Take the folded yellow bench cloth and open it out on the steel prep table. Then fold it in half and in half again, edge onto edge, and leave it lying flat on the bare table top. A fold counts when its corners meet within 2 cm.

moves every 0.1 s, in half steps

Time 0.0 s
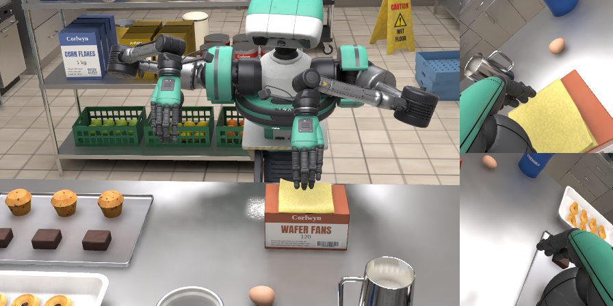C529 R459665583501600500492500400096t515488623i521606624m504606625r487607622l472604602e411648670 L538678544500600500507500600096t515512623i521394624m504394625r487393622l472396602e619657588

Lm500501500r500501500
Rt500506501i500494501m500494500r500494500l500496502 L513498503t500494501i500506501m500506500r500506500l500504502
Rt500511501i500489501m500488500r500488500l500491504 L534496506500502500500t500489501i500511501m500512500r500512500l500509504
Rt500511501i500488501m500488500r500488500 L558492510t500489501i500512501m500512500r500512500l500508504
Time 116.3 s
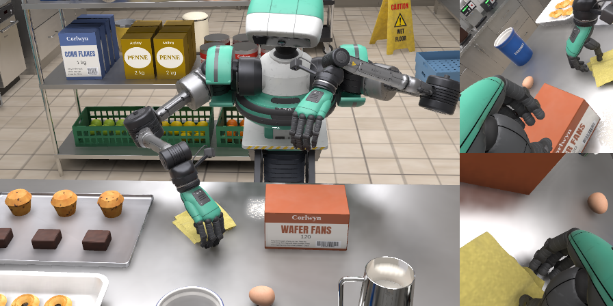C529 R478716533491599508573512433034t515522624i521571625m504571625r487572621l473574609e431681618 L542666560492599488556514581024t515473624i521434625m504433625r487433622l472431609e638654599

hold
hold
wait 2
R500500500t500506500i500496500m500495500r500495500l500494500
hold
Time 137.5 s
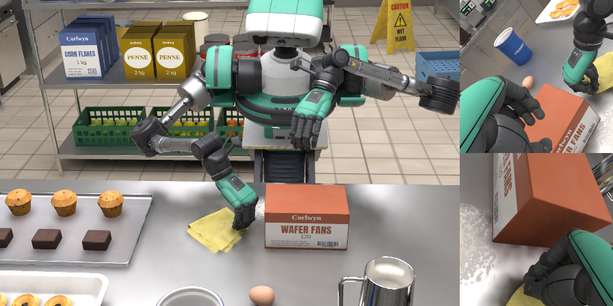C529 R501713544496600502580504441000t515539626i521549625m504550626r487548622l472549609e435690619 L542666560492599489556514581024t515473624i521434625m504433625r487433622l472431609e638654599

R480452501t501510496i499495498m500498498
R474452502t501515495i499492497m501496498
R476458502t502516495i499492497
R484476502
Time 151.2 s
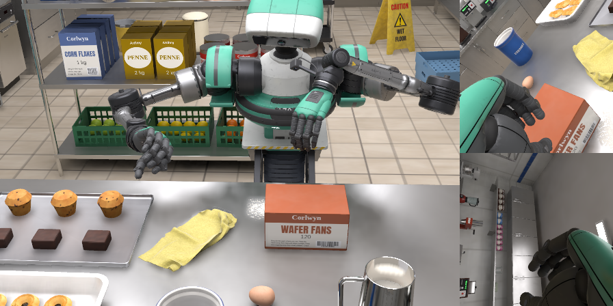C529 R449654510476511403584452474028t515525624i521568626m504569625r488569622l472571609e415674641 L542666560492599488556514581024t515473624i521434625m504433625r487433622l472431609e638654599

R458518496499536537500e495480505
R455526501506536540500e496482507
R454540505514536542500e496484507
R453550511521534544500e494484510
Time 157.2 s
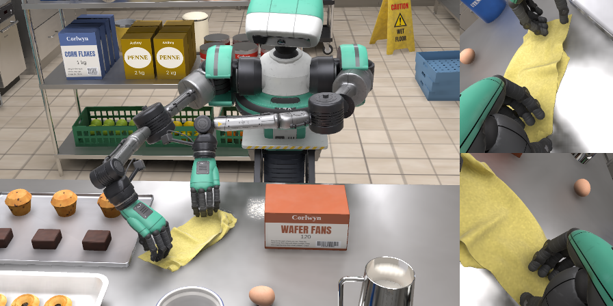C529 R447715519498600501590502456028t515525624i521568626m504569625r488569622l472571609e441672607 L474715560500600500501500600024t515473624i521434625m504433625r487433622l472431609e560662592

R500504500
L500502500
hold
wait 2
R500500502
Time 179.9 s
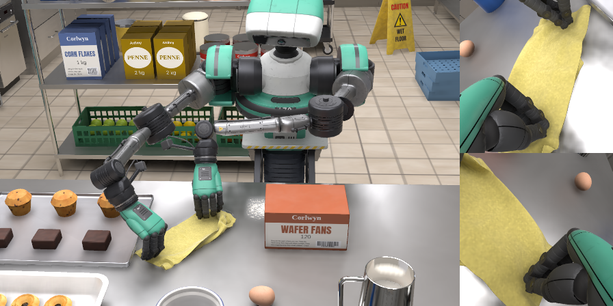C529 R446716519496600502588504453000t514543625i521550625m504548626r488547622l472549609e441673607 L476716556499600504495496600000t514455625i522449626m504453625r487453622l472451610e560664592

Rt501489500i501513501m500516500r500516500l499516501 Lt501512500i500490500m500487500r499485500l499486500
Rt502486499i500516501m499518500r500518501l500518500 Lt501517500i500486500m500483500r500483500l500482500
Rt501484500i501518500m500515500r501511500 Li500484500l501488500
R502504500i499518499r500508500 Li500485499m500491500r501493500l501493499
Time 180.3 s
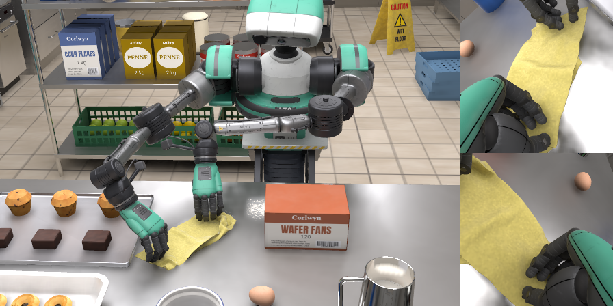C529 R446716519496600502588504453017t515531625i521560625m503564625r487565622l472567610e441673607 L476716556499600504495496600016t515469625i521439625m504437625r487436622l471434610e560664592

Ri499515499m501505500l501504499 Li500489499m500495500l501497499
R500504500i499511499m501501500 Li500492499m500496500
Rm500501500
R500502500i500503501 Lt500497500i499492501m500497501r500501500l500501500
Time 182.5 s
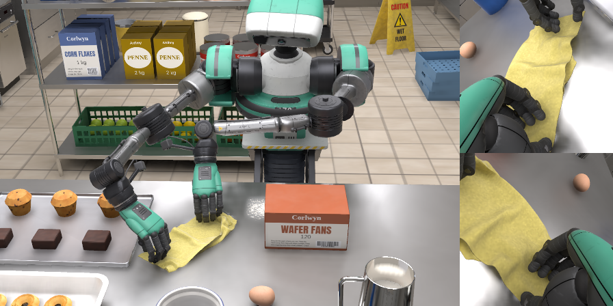C529 R446716519498600501588502453026t515526624i521566625m504568625r487568622l473570609e441674608 L476716556500600501495499600023t515473624i522435626m504434625r488433622l472432609e560664593

R498510500499500494500 L499508502493500498500
Ri500502501 L500506500498500499500i499498500
hold
Ri501502501
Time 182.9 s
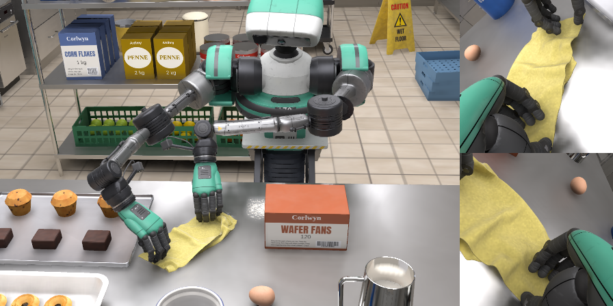C529 R446716519501600500588499453026t515526624i521566625m504568625r487568622l473570609e440674608 L476716556500600497495503600023t515473624i521435625m504434625r488433622l472432609e559664593

R498508500500500502500i501503501 L500506498
hold
Ri500504501 Li500498501
Li501498501
R500510500t500504500i500496500m500495500r500494500l500495500 Lt500496500i501504500m500504500r500506500l500505500
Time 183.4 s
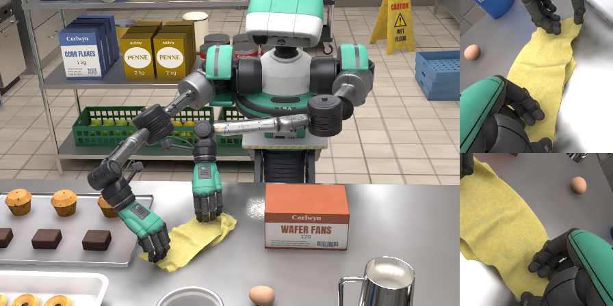C529 R446716519501600499588499453026t515526624i521566625m504568625r487568622l473570609e440675608 L476716556500600498495502600023t515473624i521435625m504434625r488433622l472432609e559664593

L500508498i500505500
R498512499t500504500i500496500m500494500r500494500 Lt500496500i500505500m500504500r500506500l500505500
Rt500504500i500496500m500494500r500494499l500495500 Lt500496500i500505500m500504500r500506500l500505500
Rt500504500i500496500m500495500r500494500 Li500505500m500504500r500506500l500505500
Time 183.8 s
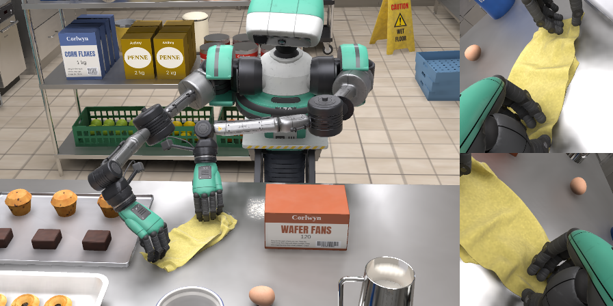C529 R447716519501600499588499453016t515530624i521561625m504561625r487561622l472565609e440675608 L476716556500600497495503600014t515468624i521440625m504438625r488440622l472438609e559664593

Rm500495500r500494500l500496500 Lt500497500i500505500m500504500r500506500l500505500
Rt500504500i500497501m500495500r500495500l500496500 Lt500496500i500505500m500504500r500506499l501505500
Rt500504500i500497501m500495500r500494500l500496500 Li500505500m500504500r500506500l501505500
Rt500504500i500497501m500495500r500494500l500496500 Lt500496500i500505500m500504500r500506500l500505500
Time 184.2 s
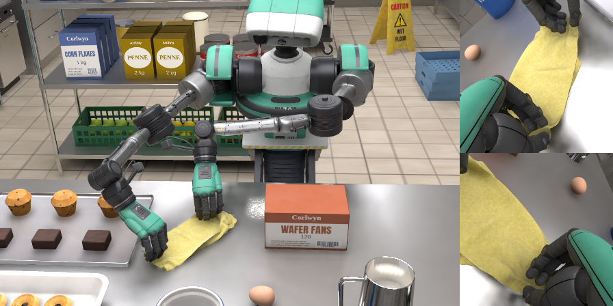C529 R447716519501600499588499453006t515535624i521556625m504555626r487554622l472560609e440674608 L476716556500600497495503600004t515464624i521446625m504444625r488448622l473444609e559664593

Rt500504500i500496500m500495500r500494500l500496500 Lt500496500i500505500m500504500r500505500l500505500
R496512501t500504500i500495500m500495500r500494500l500496500 Lt500496500i500505499m500504500l500505500
Rt500505500m500494500l500495500 Lt500494500i500502500m500504501l500504500
R496506501t500505500i501496500l500495500 L498504500t500497499i500500499m500504500r500501500
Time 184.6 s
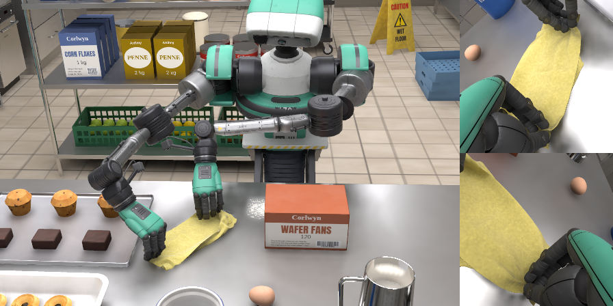C529 R447716519501600499588499453000t515538625i521551625m504550626r487547622l472555609e440675608 L476716556500600497495503600000t515463625i521449626m504448625r488452622l472450609e559664593

R496492501t500507500i501496499l500495500 L498490500t500498500m500505500
R498474499t500508499l500496500 L498472499t500494498i500504499m500501499
R500450498t500508499 L500448498t501489497i499507498m500502498
R502446501t501507498i499496499m500498499 L502448501t501485495i499509497m500502498
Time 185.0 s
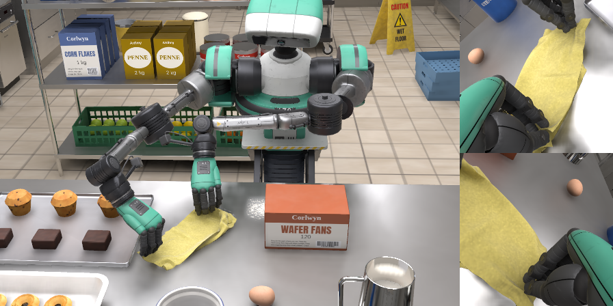C529 R446713519501600500588499453000t515540626i522549625m504547626r487547622l472550609e440672608 L475712555500600498495502600000t515463625i522448626m504450626r488453622l472451609e559662592

R503468503t501511496i499493498m501497498 L502470501t501484495i499509497
Rt502517494i498491496m501496497
Rt500503499i499498499m500501499r500502500l501501500
Rt501502499i499502500m500503499r500504500l501504500
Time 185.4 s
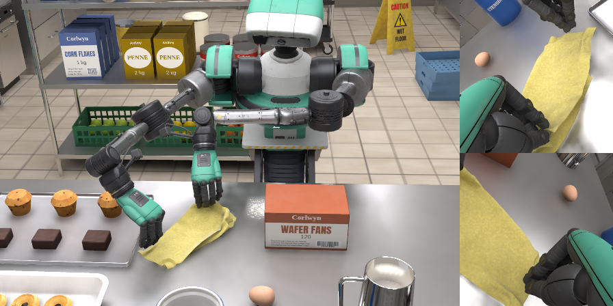C529 R446707519500600500588500453000t514541625i521548625m504547625r487547622l472549609e440671608 L476707556500600498495502600000t515462625i522449626m504449625r488453622l472451609e560660592

Rm500503500 L500500502
Rl500503500
Rt501505498i500501500
R500500500
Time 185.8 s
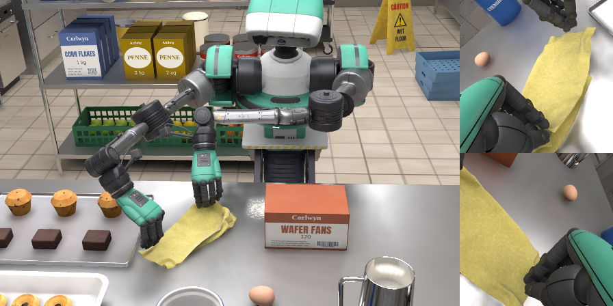C529 R446707519501600500588499453000t513540625i521549625m504550625r487550622l473553609e440671607 L476707556500600498495502600000t515462625i522449626m504449625r488453622l472451609e560660592

Rt502506499
Rt502505499
L500500500
Rt501504499
Ri501502501
hold
Ri501502500
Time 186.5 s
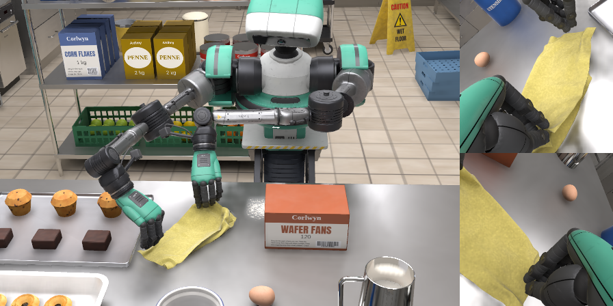C529 R446707519501600500588499453000t514541625i522550626m504550625r487550622l473553609e440671607 L476707556500600498495502600000t515462625i522449626m504449625r488453622l472451609e560660592

hold
Rt501503499
Rt501502499i500501500
hold
Rt501503499
Rt501504499
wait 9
Rt501503499
hold
hold
hold
Rt501504499
hold
hold
hold
hold
hold
Rt501503499
hold
hold
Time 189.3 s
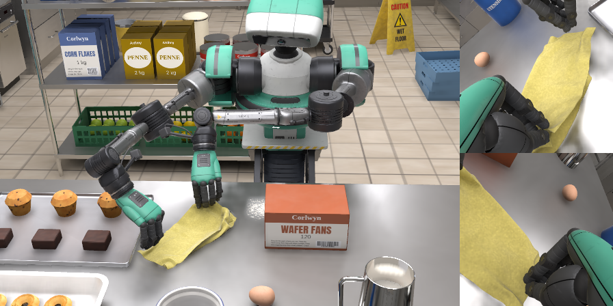C529 R446707519501600500588500453000t513540625i521549625m504550625r487550622l473553609e440671607 L476707556500600498495502600000t515462625i522449626m504449625r488453622l472451609e560660592

hold
Rt501504499
hold
hold
hold
hold
hold
hold
Rt501503499
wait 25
R504502501497504497500t501502499i501505501m500501500r500502500l500501500
R507506502496508493500t501495500i502511502m500507500r500508500l499507501
R508512506t501486500i502519502m500514500r500513500l499513501
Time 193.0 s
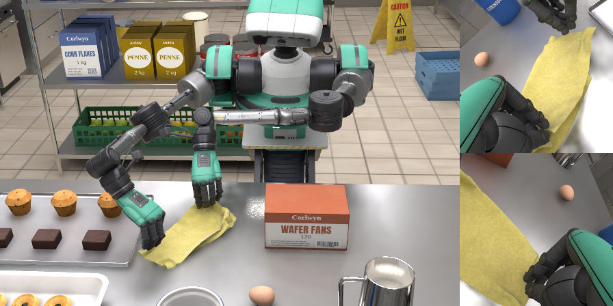C529 R447708520503600498586496450000t514538624i522552626m504554625r487555622l472557610e438673609 L476707556500600498495502600000t515462625i522449626m504449625r488453622l472451609e560660592

R508514506t500483500i501519500m500517500r500517500l500513500
R505516503t500487500i499514499m500513500r500511500
R502516500i499508498r500507500l501508499
R502518500t501498500
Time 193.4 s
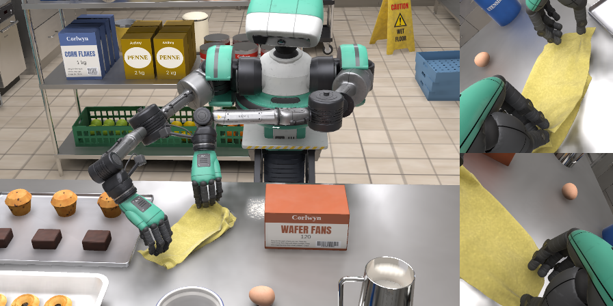C529 R448712520504600498586496450031t514523624i522570626m504569625r487569622l473569609e437675611 L476707556500600498495502600000t515462625i522449626m504449625r488453622l472451609e560660592

R500518500t501500500i499501500l500504500
R500514502
R500512502i499499500
R500508500t500501500
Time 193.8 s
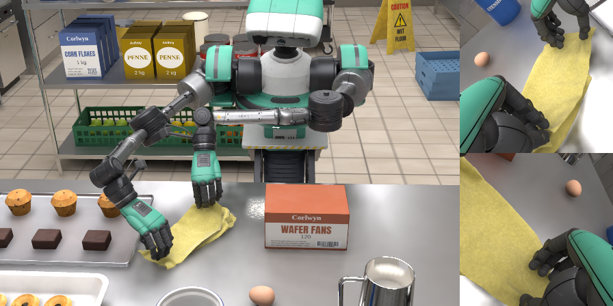C529 R448715520504600498586496450032t515523624i521570626m504569625r487569622l472572609e437677611 L476707556500600498495502600000t515462625i522449626m504449625r488453622l472451609e560660592

R500506500
R500504500
hold
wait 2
R502502500
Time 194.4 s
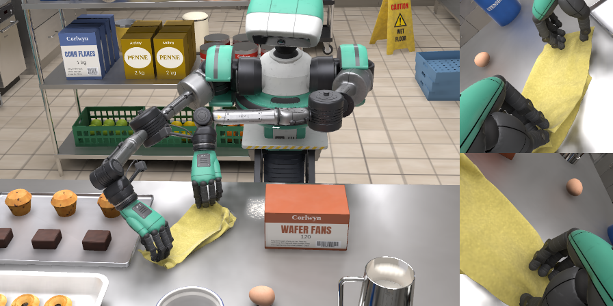C529 R448716520504600498586496450031t515524624i521570625m504569625r487569622l472572609e437677611 L476707556500600498495502600000t515462625i522449626m504449625r488453622l472451609e560660592

R502506500
R500508500
R500510502
hold
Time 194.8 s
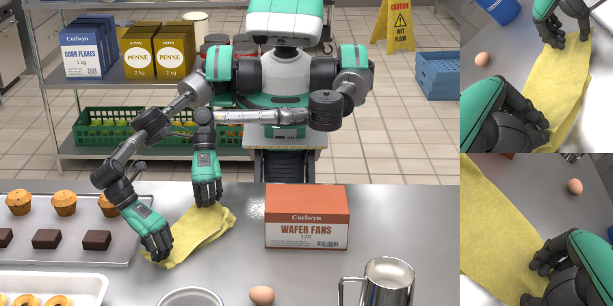C529 R448716520503600498586496450031t514524624i521570625m504569625r487569622l472572609e438677611 L476707556500600498495502600000t515462625i522449626m504449625r488453622l472451609e560660592

R500512500t501500500
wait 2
Rt501502500i500497500m500497500r500496500l500497500
R500512500500500500500t501504500i500495500m500495500r500494500l500495500
R500514500i500495500r500494500l500495500
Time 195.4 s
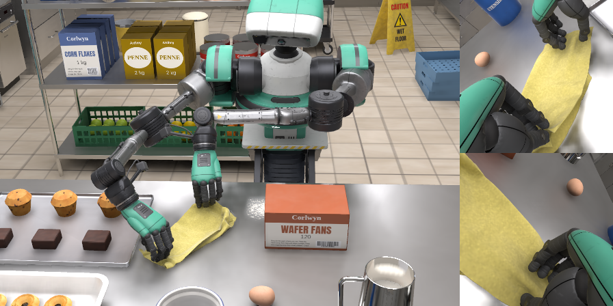C529 R448716520503600498586496450026t514525624i521566625m504566625r487565622l472569609e437677611 L476707556500600498495502600000t515462625i522449626m504449625r488453622l472451609e560660592

Rt501504500i500495500m500495500r500494500l500495500
Rt501504500i500495500m500495500r500494500l500495500
Ri500495500r500494500l500495500
R498514500500500498500t500503500i500494500m500495500r500494499l500495500
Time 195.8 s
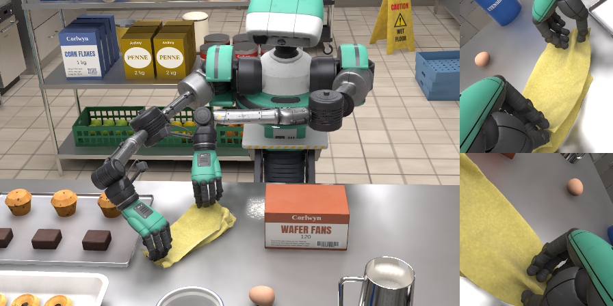C529 R449716520503600497586496450017t515529624i521561626m504560625r487558622l472563609e437678611 L476707556500600498495502600000t515462625i522449626m504449625r488453622l472451609e560660592

R498514500499500496500t500504500i500494500m500496500r500494499l500495500
Ri500494500m500496501r500494500l500495500
Rt500504500i500494499m500496500r500495500l500495500
R500514500501500498500t500503501i500494500m500495500r500495500l500495500
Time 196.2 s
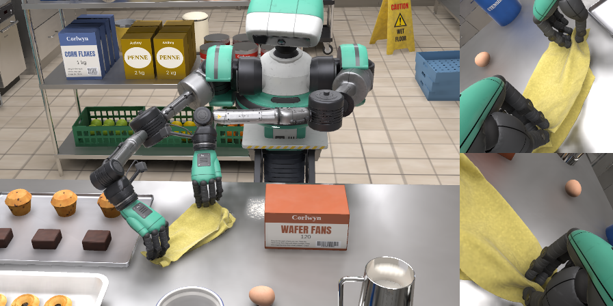C529 R448716520505600497586494449007t515533624i521554625m504555625r487551622l472557609e437678611 L476707556500600498495502600000t515462625i522449626m504449625r488453622l472451609e560660592

Rt500503501i500494500m500495500r500495500l500495500
R500514500500500498500t500504500i500494499m500495500l500494500
R500512500t501505500i500495498m500495500l501495500
R498502500t501502500i500498500m500499500
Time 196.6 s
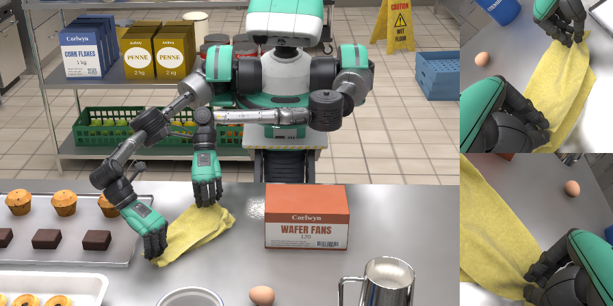C529 R448716520505600496586493449000t514535625i521550625m504550626r487547622l472550609e437678612 L476707556500600498495502600000t515462625i522449626m504449625r488453622l472451609e560660592

R500486500t501507498i499496498m500499499
R500464500t501511496i499493497m500497498l500499500
R500448502t502514496i499492497
R500462502
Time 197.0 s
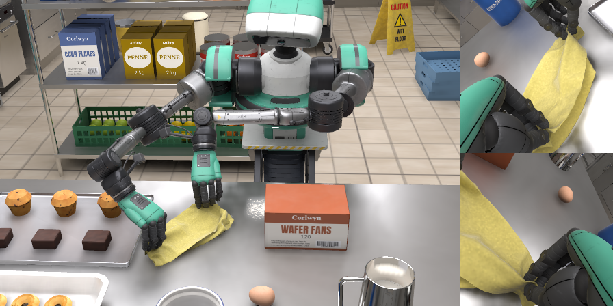C529 R448708520506600496586493450000t515537624i521551625m504550625r487547622l472549609e436676611 L476707556500600498495502600000t515462625i522449626m504449625r488453622l472451609e560660592

hold
hold
R500500498i499491497
hold
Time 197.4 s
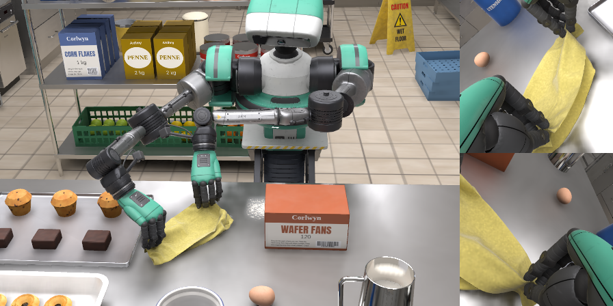C529 R448708520506600496586493449000t515538624i521551626m504550625r487547622l472549609e437675611 L476707556500600498495502600000t515462625i522449626m504449625r488453622l472451609e560660592

hold
Ri499491497m500497499
hold
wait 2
R502484501500506500500t501513496 L506482492498506500500
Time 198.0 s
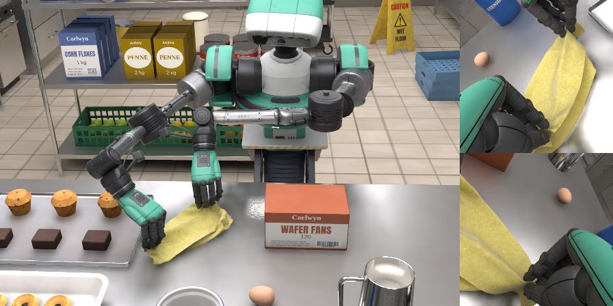C529 R448708520506600496586493450000t515537625i522550626m504549625r487547622l472549609e437675611 L476707556500600498495502600000t515462625i522449626m504449625r488453622l472451609e560660592

R502466500500514498500 L514464482496512501500
R502450500497520497500 L522446472494518501500
R504440499497524497500m501497499 L527436467494522501500e545466483
R505434495495528497500i498490497 L528430462494524501500
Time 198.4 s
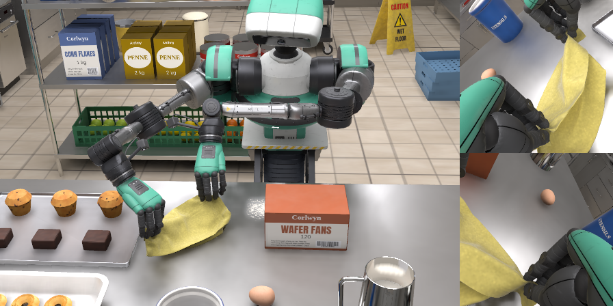C529 R449698520507600494578491439000t515538625i522551626m504549625r487547622l472549609e433674614 L480697550499600494507506600000t515462625i522449626m504449625r488453622l472451609e567655589

R504432493495528495500 L529430458492524500500e547460489
R502440491494526493500 L529436452490522502500e550456492
R502448491492524494500m500497498 L528440448489522505500e548466492
R501452489490524494500 L527444444489522505500e544480493
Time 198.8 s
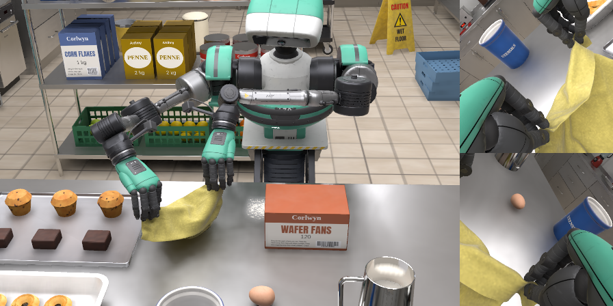C529 R449685518510599489564485425000t514537625i521550626m504549625r487547622l472549609e430672616 L486683540496599488524513596000t515462625i522449626m504449625r488453622l472451609e577647587

R501452487488526495500e485488514 L528446439487520505500
R502454485488526493500 L528450438487518505500
R501454485488524493500 L528452438487518505500
R502458485490524492500 L527454436487520505500
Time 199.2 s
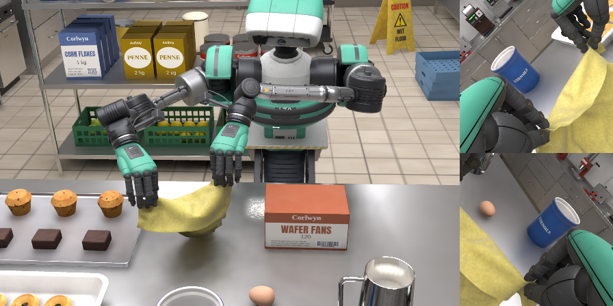C529 R450677515511597480550477417000t514537625i520550626m504549625r487547622l472549609e428670619 L491673528492598481536521591000t515462625i522449626m504449625r488453622l472451609e585645586

R500456484490524494500 L527452436487520505500
R502454481489524497500 L524448437487518507500
R501448479489522497500 L522444439489516507500
R503442477491522496500 L519442442489516507500
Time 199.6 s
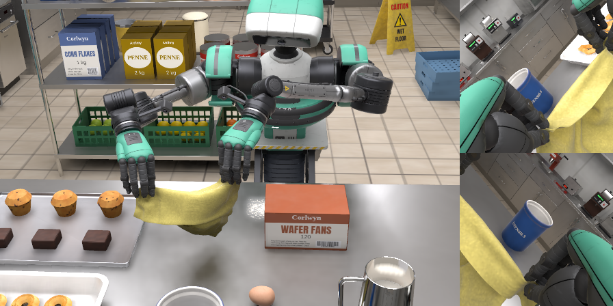C529 R450665510511595470532468411000t514537625i520550626m504549625r487547622l472549609e428668618 L496661513484595473548531582000t515462625i522449626m504449625r488453622l472451609e587645586

R503440477491522498500 L513440445491516506500
R503452481494518499500 L511450454493512504500
R502466485494512499500 L506464468495508503500
R500482492496506499500 L504480484496504501500
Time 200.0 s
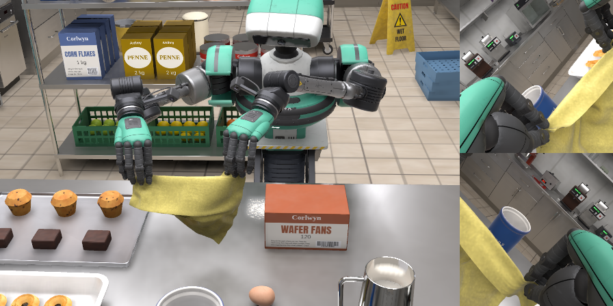C529 R450655505508593464520463409000t514537625i520550626m504549625r487547622l472549609e431663614 L499650503478593471554536576000t515462625i522449626m504449625r488453622l472451609e583644587

L501492496498502500500
L500498500
hold
hold
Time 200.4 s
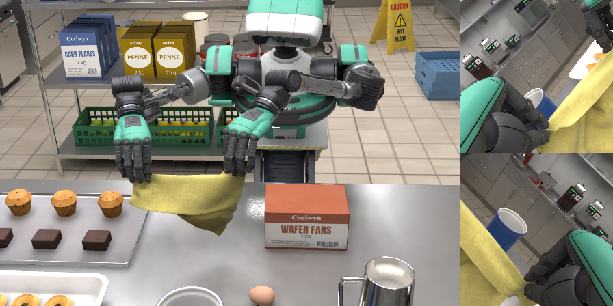C529 R450654505508593463519462409000t514537625i520550626m504549625r487547622l472549609e431663614 L499649502478593470555537575000t515462625i522449626m504449625r488453622l472451609e582644587

hold
hold
hold
hold
